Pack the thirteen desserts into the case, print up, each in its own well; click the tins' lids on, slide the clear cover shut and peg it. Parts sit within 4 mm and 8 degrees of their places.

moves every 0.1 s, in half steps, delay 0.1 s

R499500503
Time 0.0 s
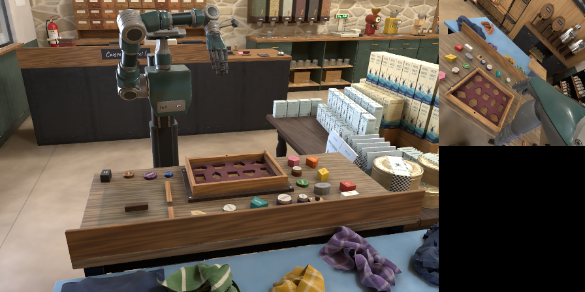C524 R501572602500600500528500404096t515488623i521606624m504606625r487607622l472604602e416531596

R499494503
R499482503e500482500
R502464503e500464500
R500450504e500454500
R500446504e501456502
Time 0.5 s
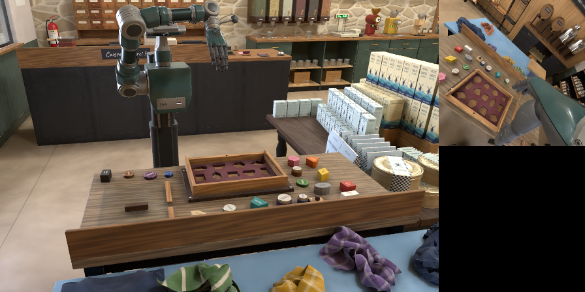C524 R501566602500600500528500404096t515488623i521606624m504606625r487607622l472604602e416527596

R499452503e500458500
R501458502e500458500
R501460502e501458497
R499464503e501458497
R499478503e500468496
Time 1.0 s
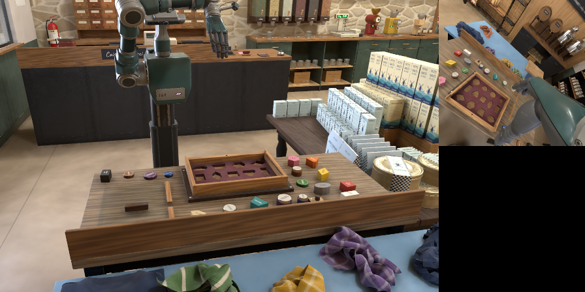C524 R501554602500600500528500404096t515488623i521606624m504606625r487607622l472604602e416515597

hold
hold
hold
hold
hold
B500501500
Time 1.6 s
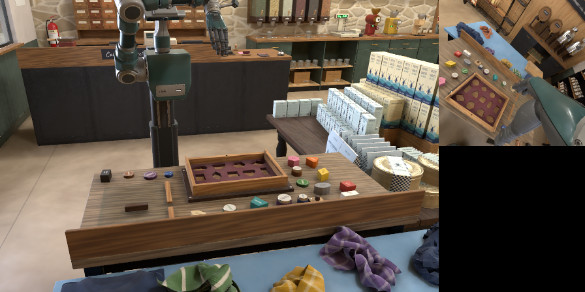C524 R501553602500600500528500404096t515488623i521606624m504606625r487607622l472604602e416511596

B501506500
B503513500
B505520500
B506527500
B507533500
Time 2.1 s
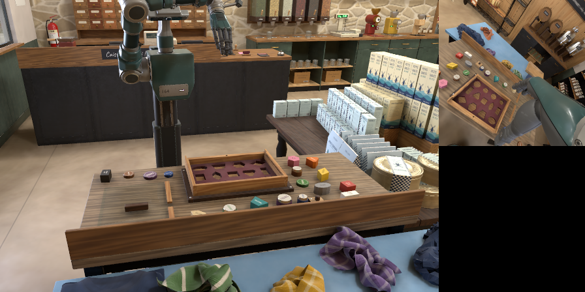C524 R507552602500600500528500404096t515488623i521606624m504606625r487607622l472604602e421511597

B508539500
B509544500
B510549500
B511553500
B512557501
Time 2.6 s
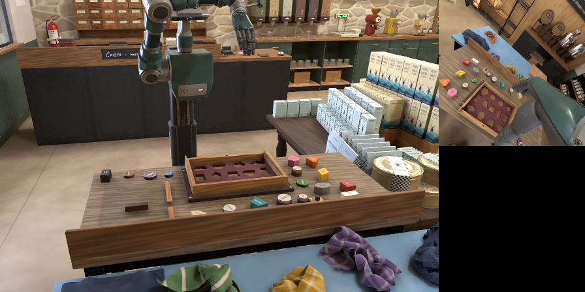C524 R530552604500600500528500404096t515488623i521606624m504606625r487607622l472604602e443511598

B513560501
B514563500
B514565500
B514567500
B514567500
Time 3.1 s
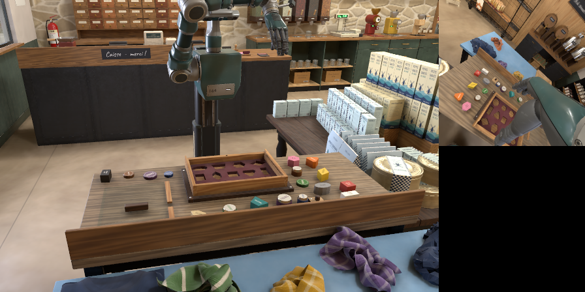C524 R563552606500600500528500404096t515488623i521606624m504606625r487607622l472604602e475511600

B515567500
B514566500
B514564500
B513562500
B513559501
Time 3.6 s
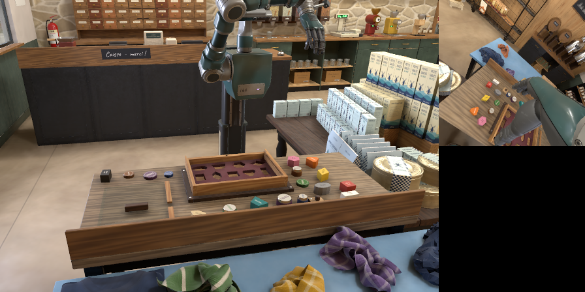C524 R599553609499600500528500404096t515488623i521606624m504606625r487607622l472604602e511511603

B512556500
B511551500
B510547500
B509541501
B508536500
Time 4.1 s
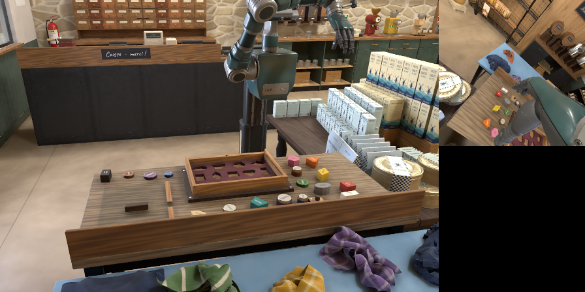C524 R627553611499600500528500404096t515488623i521606624m504606625r487607622l472604602e540511605

R497498502 B506530500
B505523500
B503516500
B502510500
hold
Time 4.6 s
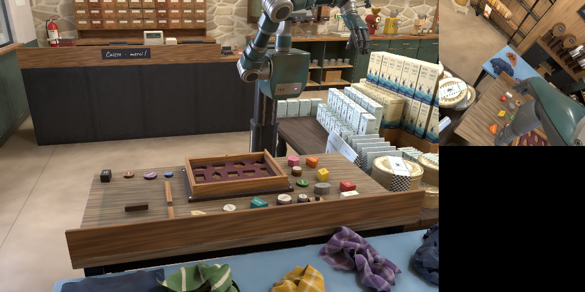C524 R640552612499600500528500404096t515488623i521606624m504606625r487607622l472604602e555511606

hold
hold
hold
hold
hold
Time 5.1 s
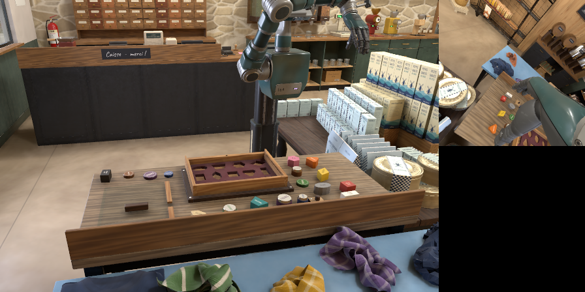C524 R640552612500600500528500404096t515488623i521606624m504606625r487607622l472604602e556511607

hold
Ri499500500m500490500r500497501
Ri497500500m500466493r500476499l501488505
Ri495500500m501445471r501442481l505457504
Ri495500500m502450457r502439455l507437481
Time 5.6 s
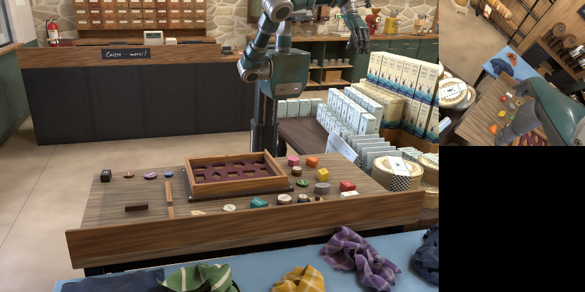C524 R640552612500600500528500404091t515488623i519606624m504583622r487592622l473597606e556511607

Rm502472461r502461450l505449456
Rm501491479l503476457
Rm501498492r501499488
Rm500500494l500501491
Rr501500498l500501497
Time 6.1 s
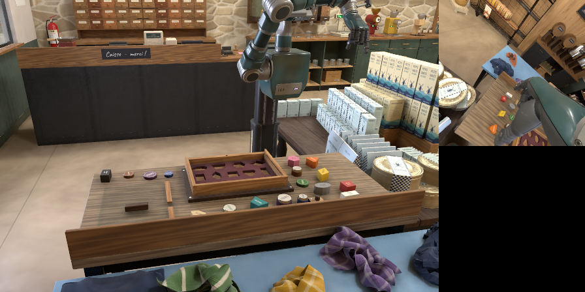C524 R640552612500600500528500404071t515488623i515605624m506543578r490540571l479538563e556511607

Rm500500497r500500498l500501497
Rr500501496
R500500504502500499500
R501504506506502499500r500500498
R502508508511502496500
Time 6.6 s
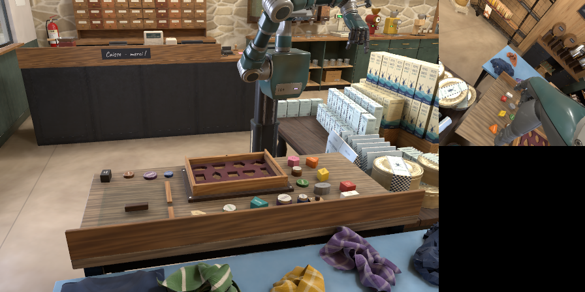C524 R640552613500600501528501404072t515488623i515605624m506544574r490541566l478539560e556511606

R505514513519504493500
R507516516527506491500e496514477
R508518521537510487500e493518472
R508520525546512487500e490524464
R509518532553514487500e492532458
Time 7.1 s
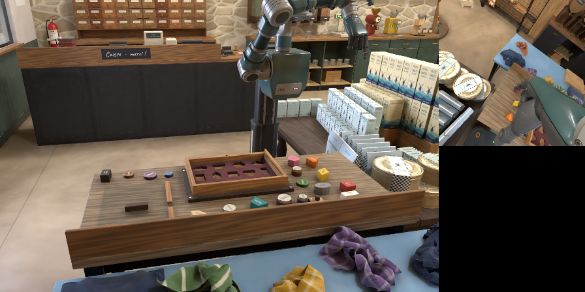C524 R642556617509597524523522405072t515488623i515605624m506544574r490540566l478539559e555515601

R513514534559520486500e491538454
R513506537568524485500e488544449
R514498538576528487500e484550446
R512486535584532492500e483558445
R512476528593538496500e482566443
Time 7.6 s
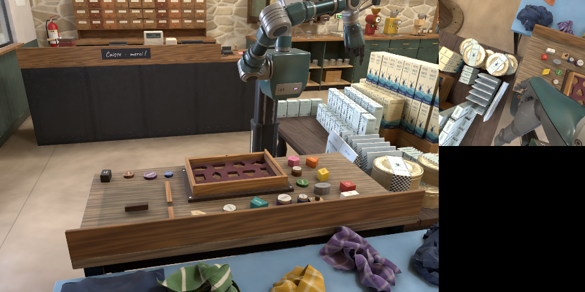C524 R646557628529565570511571430072t515488623i515605624m506544574r490540566l478539559e552524590

R513462518600542501500e480574442
R513452502607542508500e478582443
R512444481614542516500e475588447
R511438456621544523500
R509440429627542529500
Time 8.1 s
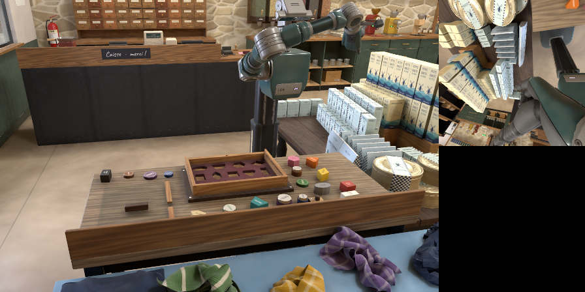C524 R651542628560491579492598517072t515488623i515605624m506544574r490540566l478539559e546543576

R505450404634538537500
R504466377639532543500
R501486353646524546500
R495514335651518547500
R490548322654510548500
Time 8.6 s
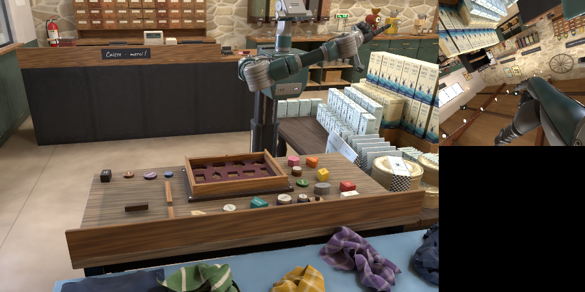C524 R653531595590458515488509599072t515488623i515605624m506544574r490540566l478539559e537571567

R482580317657506544500
R478612315658504539500e446610516
R477642316658508534500e451602522
R478666322643518533500e463588524
R483670343616528535500e481574523
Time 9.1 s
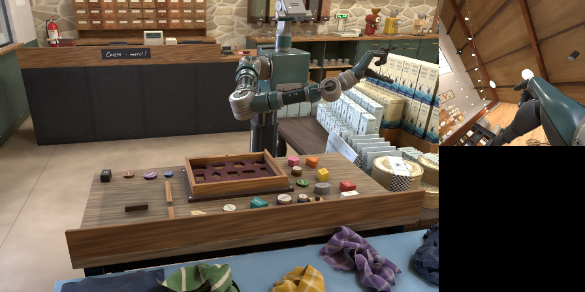C524 R648560544598506480511404524072t515488623i515605624m506544574r490540566l478539559e524598568

R491656371581532542500
R495634398551530551500
R496614419530526554500e526516501
R493598437516518558500e535514500
R490588455508508560500e540506497
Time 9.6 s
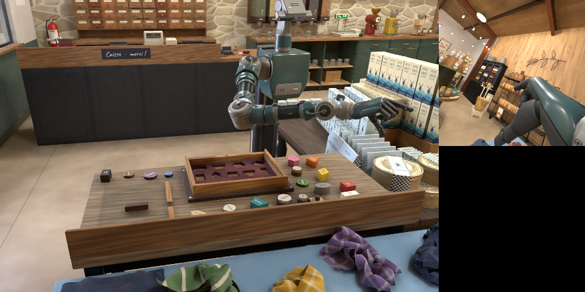C524 R645598514578557474546420462072t515488623i515605624m506544574r490540566l478539559e524609571

R487576470505500560500e538492494
R484570484504492558500e538488494
R479562496503484556500e536486495
R475556505503478552500e536486495
R471550515504474546500e530488496
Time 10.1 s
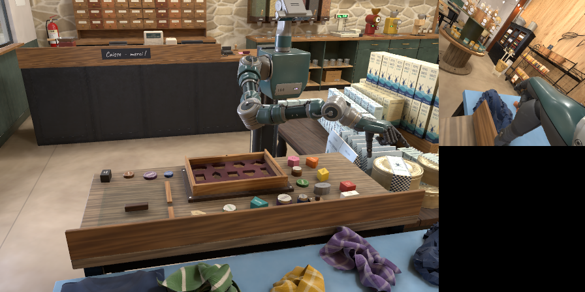C524 R639619508540589480582455464072t515488623i515605624m506544574r490540566l478539559e533608571

R470546520507468543500e531488498
R470538525506464538500e533486497
R470532527505462532500e528486497
R470526527506462526500e524484497
R471518526506464522500e524486497
